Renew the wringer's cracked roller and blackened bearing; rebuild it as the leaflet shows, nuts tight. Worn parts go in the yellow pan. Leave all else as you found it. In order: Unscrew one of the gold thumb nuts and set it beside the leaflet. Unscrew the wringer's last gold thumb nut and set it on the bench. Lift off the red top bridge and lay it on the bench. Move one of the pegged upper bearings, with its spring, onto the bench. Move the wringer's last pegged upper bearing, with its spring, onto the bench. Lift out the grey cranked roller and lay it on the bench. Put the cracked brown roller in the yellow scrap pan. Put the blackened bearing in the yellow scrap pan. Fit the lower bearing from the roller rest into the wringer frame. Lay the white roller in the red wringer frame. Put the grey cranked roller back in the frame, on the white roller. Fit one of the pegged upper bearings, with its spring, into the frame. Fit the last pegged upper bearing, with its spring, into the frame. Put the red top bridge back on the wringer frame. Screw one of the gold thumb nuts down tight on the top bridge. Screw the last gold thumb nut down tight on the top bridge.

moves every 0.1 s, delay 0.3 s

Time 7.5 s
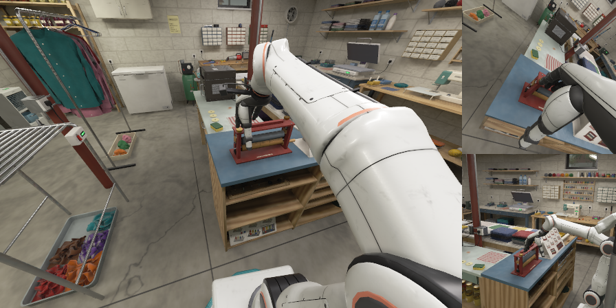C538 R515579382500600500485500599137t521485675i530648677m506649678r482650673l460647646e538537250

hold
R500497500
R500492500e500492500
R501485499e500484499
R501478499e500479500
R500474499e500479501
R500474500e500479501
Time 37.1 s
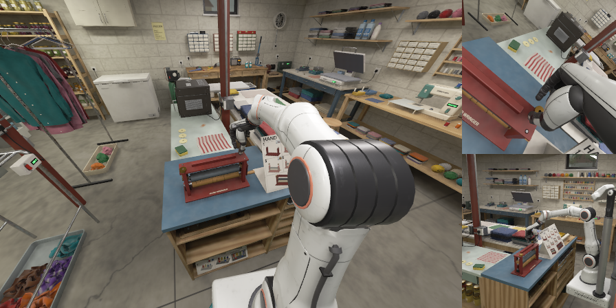C538 R513619412500600499454501589023t526533678i522592678m509561605r486557594l470556584e536538284

R470498473t501500500
R468501497
R484501522i502488498
R510500533i500497499
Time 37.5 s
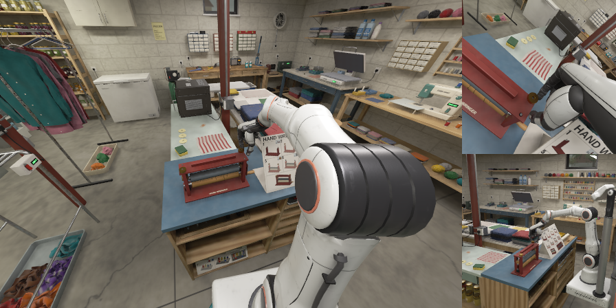C538 R519618407499600501454499589021t520540676i520602679m509561605r486557594l470556584e536537278

R531500528t500497500i500503500
R533499511t494501499i499505501
R518500494t496506498
R496499484t499501500
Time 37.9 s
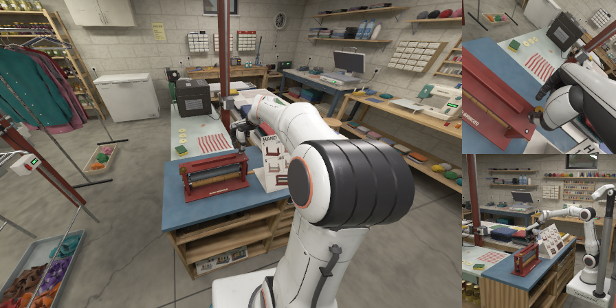C538 R513619412500600499454501589023t527533678i522593678m509561605r486557594l470556584e536538284

R481498484
R484499489t501500500
hold
hold
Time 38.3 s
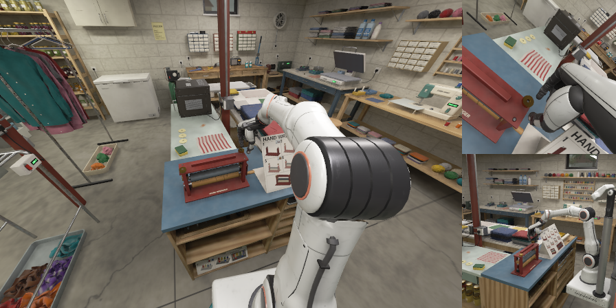C538 R520619413499600500454500589023t520536676i521597679m509561605r486557594l470556584e536538284

hold
Rt500502500i500495499
Rt500504500i500493499
Rt500504500i500494500
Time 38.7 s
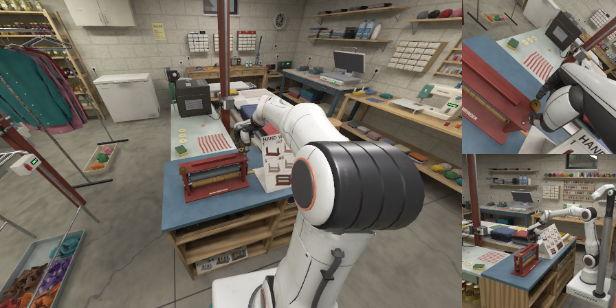C538 R516619410500600500454500589023t521536676i521597679m509561605r486557594l470556584e536537281

Rt500504500i500496500
R500499499t500504500i500495500
Rt500504500i500499500
Rt500501499i500497499
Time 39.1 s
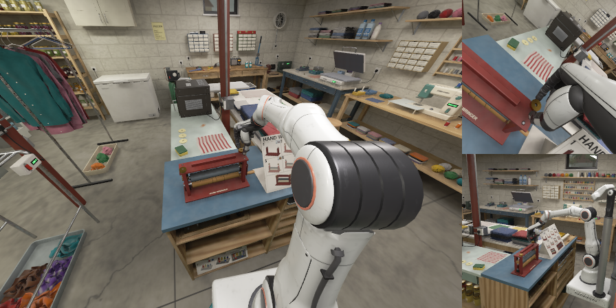C538 R516619410500600500454500589016t521539676i522592678m509561605r486557594l470556584e536537282

Rt500506498i501492497m500500498r500501498l500500498
Rt501512497i502486496m500499495r500500496l500500496
Rt501514497i502486496r500500496l501500496
R500499499500499500500m500500495r500500496l501501496
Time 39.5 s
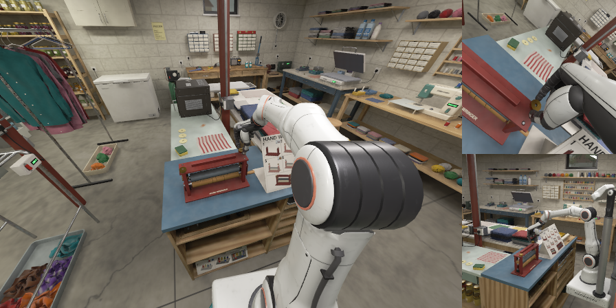C538 R516619410500600500454500589013t521541677i522590678m509561605r486557594l470556584e536537282

R500498499500492500500m500500495r500500496l501501497
R500498499500484500500i502486496m500500496r500501496l500501497
R500498499500476500500m500500496r500501496l500501497
R501499499500472501500m500500496r500501496l500501497
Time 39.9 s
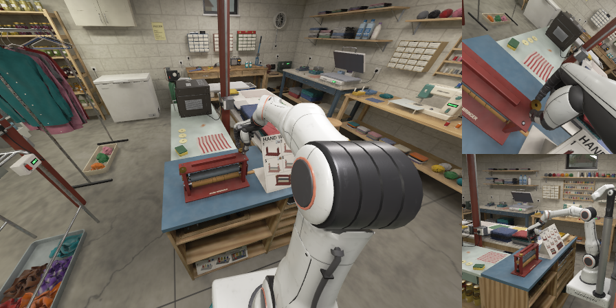C538 R516619410500600500454500589011t522543676i522588678m509561600r486557589l470556580e536538282

R501499499500475501500m500500496r499501496l500501497
R501498499499481501500m500501496r499501497l500501497
R500497499499490500500
R501496499m499502498r500502498
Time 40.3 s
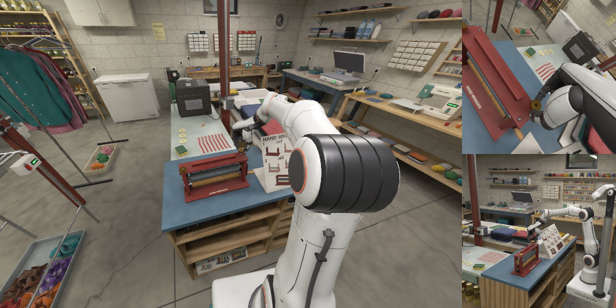C538 R516618410500600500427500568011t521543676i522588678m510561594r486558584l470558576e537539289

hold
hold
hold
hold
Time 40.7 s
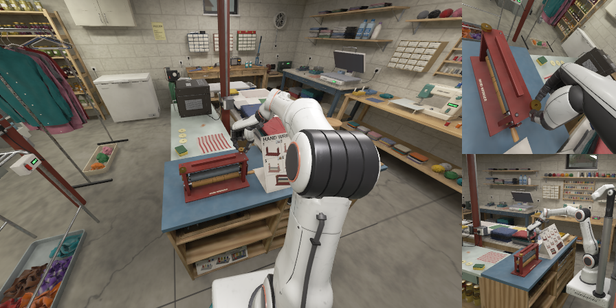C538 R516617410500600500416500554012t521543676i522588678m509563590r486559580l469559573e538541294

hold
hold
R501486497500498500500
R502476494500496500500
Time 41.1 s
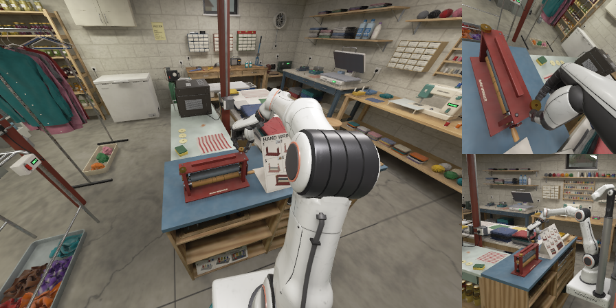C538 R516617410500600500416500554012t521543676i522588678m509564589r486560580l469559573e538541294

R507482483500495500500
R511497471500493500500
R517509457500490501500
R522516447499489500500
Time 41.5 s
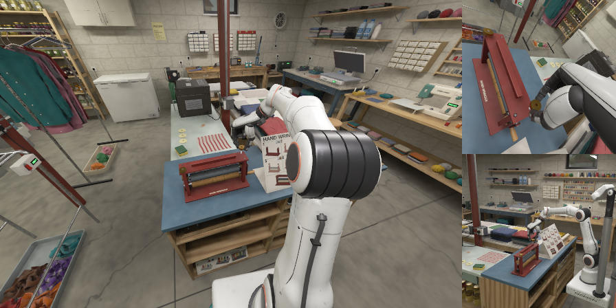C538 R516612409500600500414500552012t521543676i522588678m509564589r486560580l469559573e538541294

R526522445499488500500
R529528450498487500500
R531539462498487500500
R529549477498487500500
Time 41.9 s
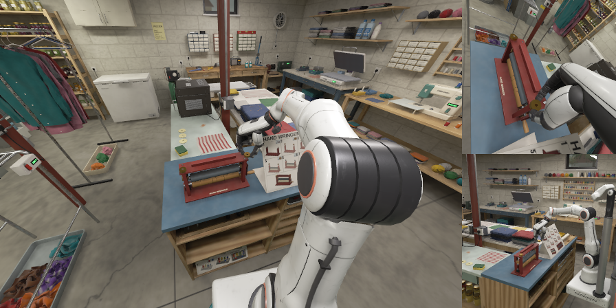C538 R523615392500600501408499540012t522543676i522588678m509564589r486560580l469559573e539538282

R518559488497487499500
R507563496497487499500
R500554498498489499500
R500542499500492499500
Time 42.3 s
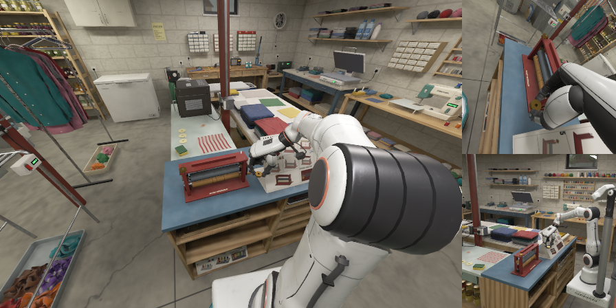C538 R536631376499600502402498521012t522543676i522588678m509564589r486560580l469559573e540537279

R500521499
R500505498
hold
R500499499
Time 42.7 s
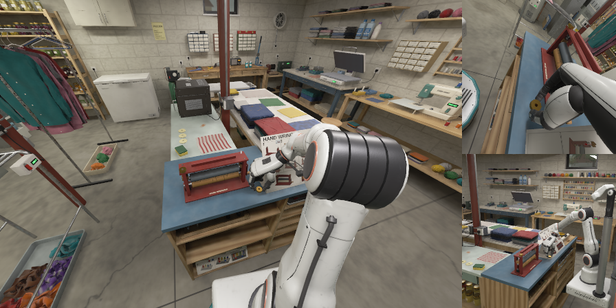C538 R538655375499600500400499505012t522543676i522588678m509564589r486560580l469559572e544541293

hold
hold
R501507500499499500500
R502514500498499500500
R501515500
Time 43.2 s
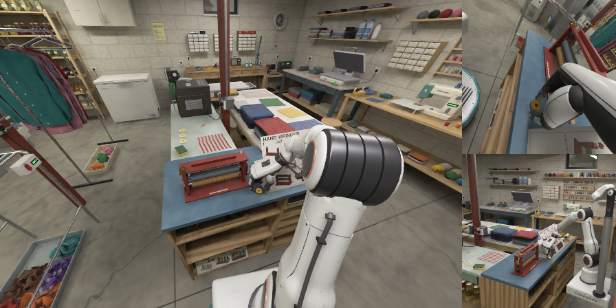C538 R537657375500600500400500505012t522543676i522588678m509564589r486560580l469559572e545541293

R500510499
R500504499
Rt501510497i502490497r500501499
R500499499t500503499i500497499
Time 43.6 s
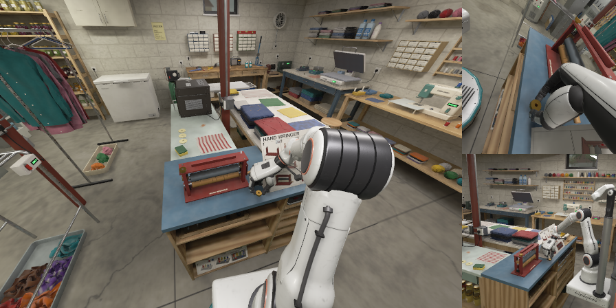C538 R538662375500600498400500504012t522543676i522588678m509564589r486560580l469559572e546543297

Rt500499500i500501500r500499500
Rt500499500r500499500
Rt500498500i500501500
Rt500498500i500502500
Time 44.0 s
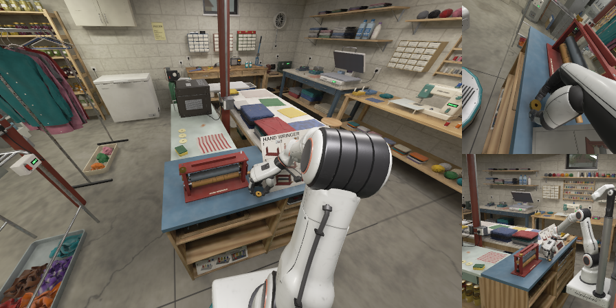C538 R538663375500600498400500504013t522542676i522589678m509564589r486561579l469559572e546543298

Rt500495500i500506500m500499502r500500502l500499502
Rt500495500i499507500m500501506r500499502l501497504
Rm500499506r500498508l501498507
Rm500499510r500499506l500499505
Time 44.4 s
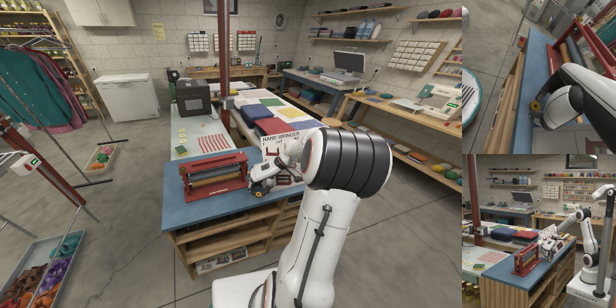C538 R538663375500600498400500504017t521540676i522591678m509564589r486560580l469559572e546543298

Rm500499508r499499504l500499503
Rm500500507r499500503l500500502
Rl501500502
Rm500500503r500500503l501500502
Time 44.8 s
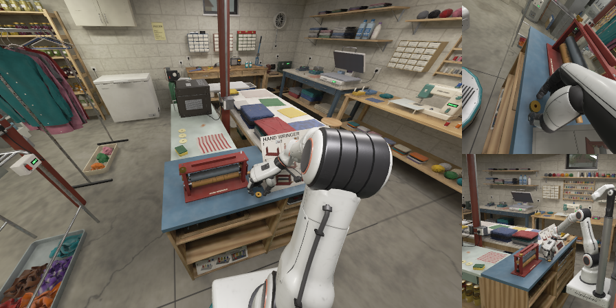C538 R538663375500600498400500504024t521535676i521599678m509562597r486558587l469556579e546543298

Rr500500503l501500502
R500497499t500496500i500503500r500500503l500500502
R500484499t500493500i500506500r500500503l500500502
R500469500500502500500t500498500i500501500
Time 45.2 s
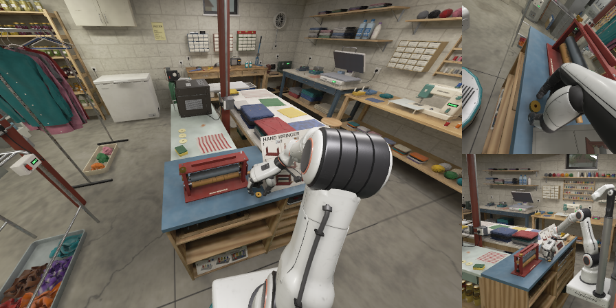C538 R538663375500600498400500504024t521535676i521599678m509561605r486557591l470556582e546543298

R497457500500512500500
R492451499500523500500
R483450499500528500500
R474456499500528501500
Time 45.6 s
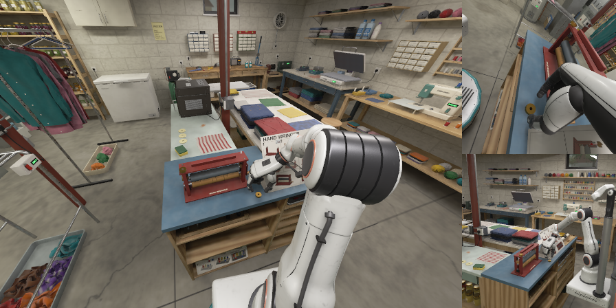C538 R538654375500600498400500508030t521530676i521602678m509562605r486557594l469556584e545541294

R466463499501527501500
R460469499502526500500
R462476499502523500500
R468482499501518501500
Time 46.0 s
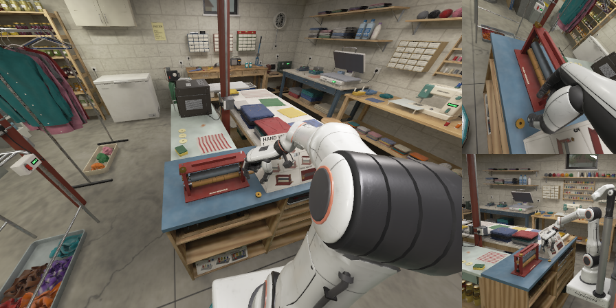C538 R529634375499600498412500548029t521532676i521601678m509562605r486557594l469556584e538536273

R473486500501514501500
R474487500502514501500
R473488500502514501500
R472489499501514500500
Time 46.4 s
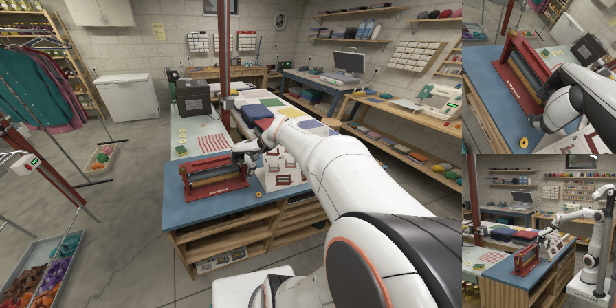C538 R514624375499600499432500573029t521532676i521601678m509562605r486557594l469556584e535536256

R472490499501514500500
R472489499501514500500
R472491499501514500500
R472493500501514501500
